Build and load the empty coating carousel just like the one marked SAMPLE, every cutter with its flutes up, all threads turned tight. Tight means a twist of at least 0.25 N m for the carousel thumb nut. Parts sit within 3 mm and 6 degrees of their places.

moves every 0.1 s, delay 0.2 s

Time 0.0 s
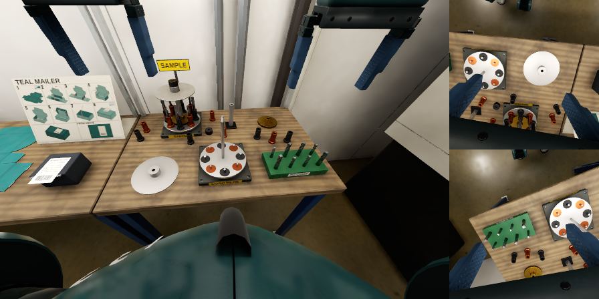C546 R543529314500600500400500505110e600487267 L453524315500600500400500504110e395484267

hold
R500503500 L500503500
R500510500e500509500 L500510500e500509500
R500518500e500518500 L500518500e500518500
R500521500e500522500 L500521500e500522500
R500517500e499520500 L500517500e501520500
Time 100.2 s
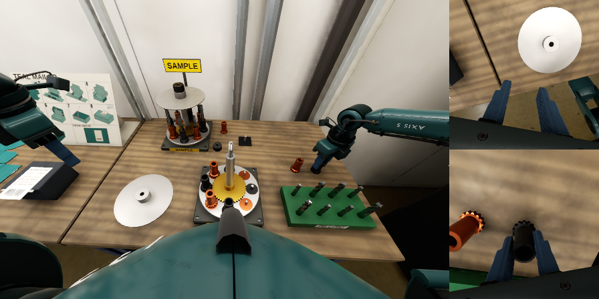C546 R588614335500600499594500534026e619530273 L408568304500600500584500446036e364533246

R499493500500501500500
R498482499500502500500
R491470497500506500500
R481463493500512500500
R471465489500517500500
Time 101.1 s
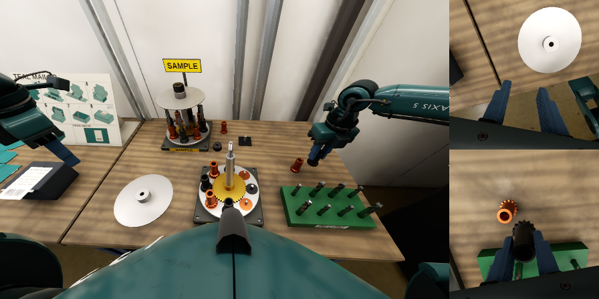C546 R571594329500600500600500500026e617522273 L408568304500600500584500446036e364533246

R454492483500525500500
R454494483499525501500
R453494482499524501500
R453496482500523500500
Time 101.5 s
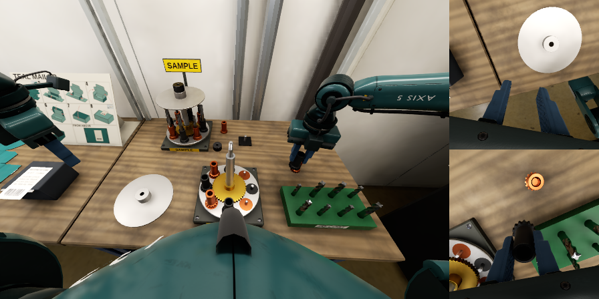C546 R550591321500600500593500464026e609516280 L408567304500600500584500446036e364532246

R454498483500522500500e468486521
R456503484500520500500
R459509485500518500500
R470513489499513501500
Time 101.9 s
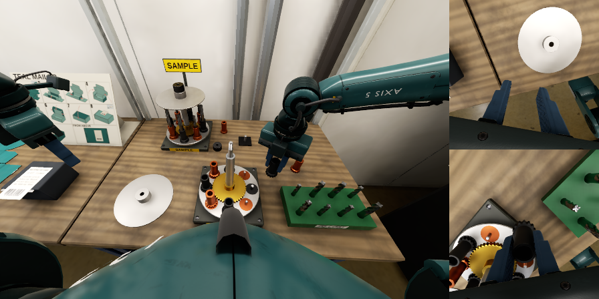C546 R529590314500600500576500435026e596510290 L408568304500600500584500446036e364533246

R484516494499507501500
R495513497
R499506499
hold
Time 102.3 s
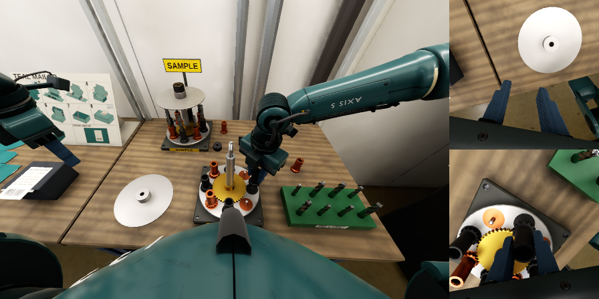C546 R521597310499600499568500426026e588512295 L408568304500600500584500446036e364533246

hold
hold
R500500500501501500500
R499501499
R499503499501500499500
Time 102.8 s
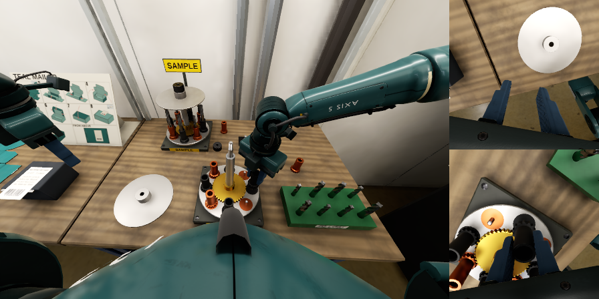C546 R520597310499600500567500426026e588512295 L408568304500600500584500446036e364533246

R500504500
R500504500
R500504500
R500504500
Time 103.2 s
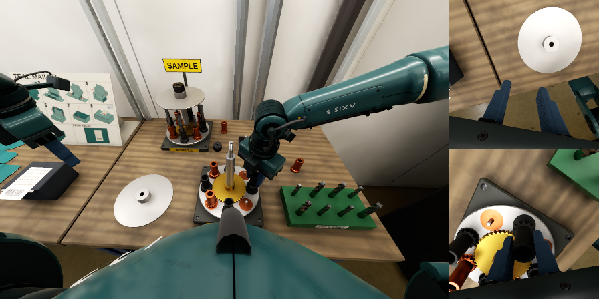C546 R520599310500600501567500426026e587513296 L408568304500600500584500446036e364533246

R500504500
R500505500
R500505500
R500504500
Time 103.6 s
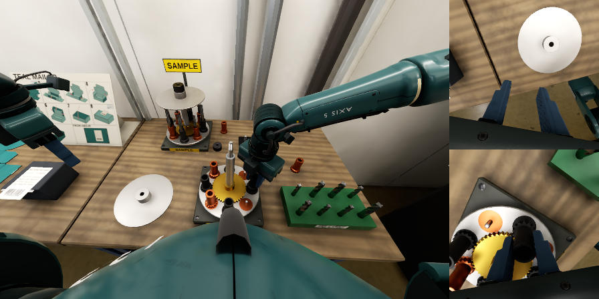C546 R520601310500600500567500426026e586514296 L408568304500600500584500446036e364533246

R500504500
R500504500
R500504500
R500503500
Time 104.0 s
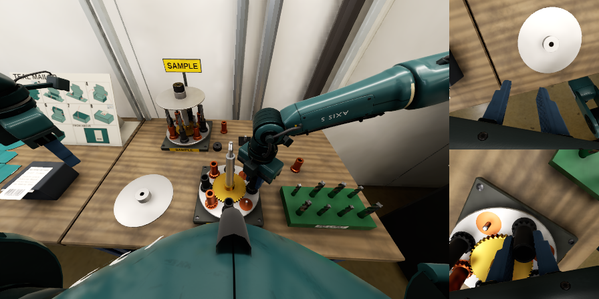C546 R520603310500600500567500426026e586515297 L408568304500600500584500446036e364533246

hold
hold
hold
R500500500500500500514
hold
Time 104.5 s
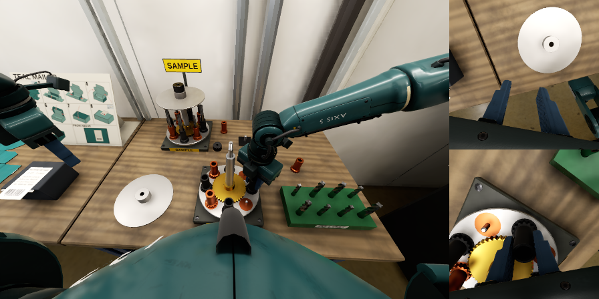C546 R520604310500600501567500426026e586516297 L408568304500600500584500446036e364533246

hold
hold
R500493500
R500481500
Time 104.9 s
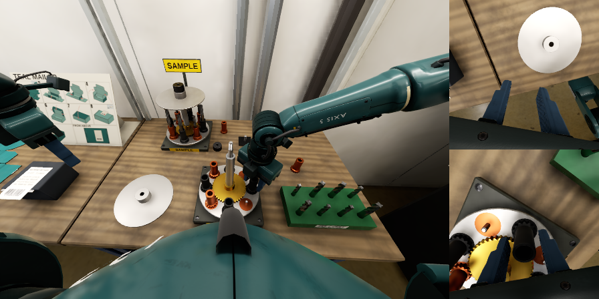C546 R520604310500600501567500426040e586516297 L408568304500600500584500446036e364533246

R502470504501498499500e505482491
R506465510502496498500e505480489
R512470522503492497500
R519482535505488495500
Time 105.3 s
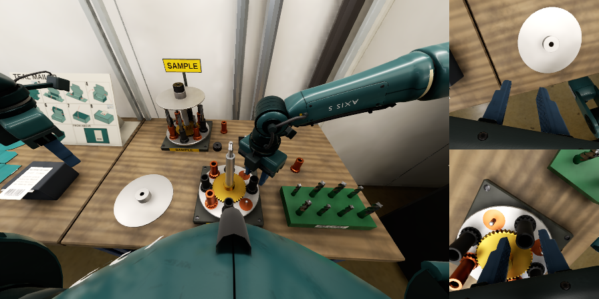C546 R521592312501600502569501428040e588509294 L408568304500600500584500446036e364533246

R521495544507485494500
R519504549509483493500
R512508550510482494500
R502510552511481494500e486507510
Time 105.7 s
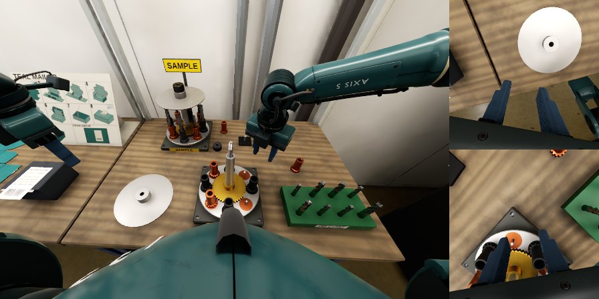C546 R530588330508599513583500445040e589509293 L408568304500600500584500446036e364533246

R492511551512480495500e481507512
R484510550513480496500
R478510549513480497500
R474510547513479498500
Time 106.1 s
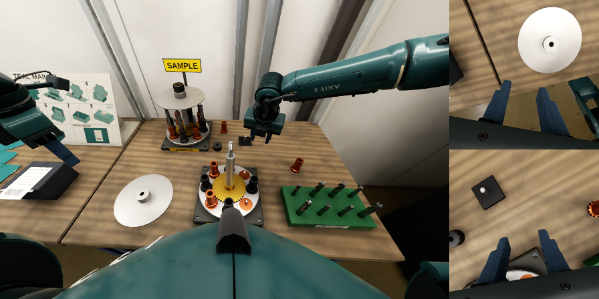C546 R528593353509594532596500472040e582513298 L408567304500600500584500446036e364533246

R471509545513480499500
R468509544513480500500
R466509543513481501500e476520510
R466509542512482502500e475522509
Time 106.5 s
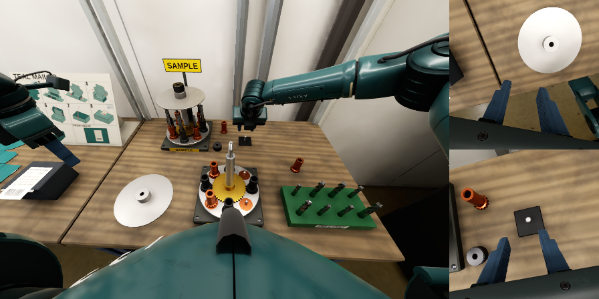C546 R516597374499586551600499503040e572522304 L408567304500600500584500446036e364533246

R467508540511483503500e476526508
R468508538509485503500e473528506
R473507532507489503500
R480505523505494502500
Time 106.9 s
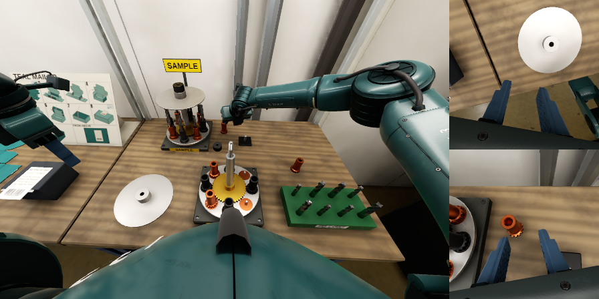C546 R503600392483578561596499528040e560532307 L408567304500600500584500446036e364533246

R487503513503497501500
hold
R498500501
hold
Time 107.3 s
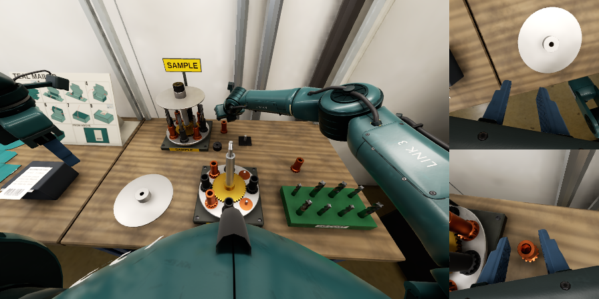C546 R497602398478575563594499533040e554538307 L408567304500600500584500446036e364532246

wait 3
R499501500
hold
R499500500
hold
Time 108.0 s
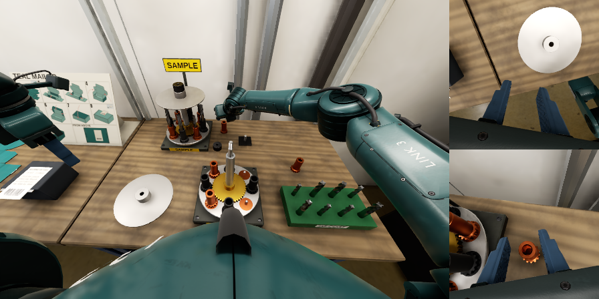C546 R497602398478574563594499533040e553539307 L408567304500600500584500446036e364532246

hold
R502509500500499501500
R503519500
R502520501
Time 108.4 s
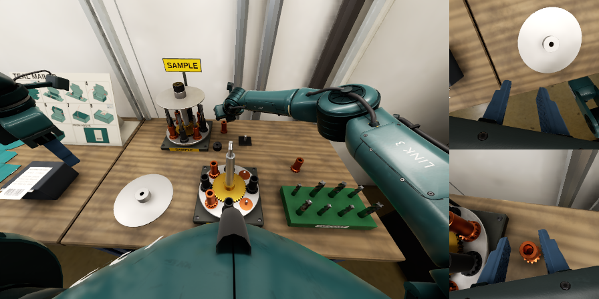C546 R497603398477574563594500534040e553540308 L408567304500600500584500446036e364532246

R500516500
R500513500
R501511500
R500507500
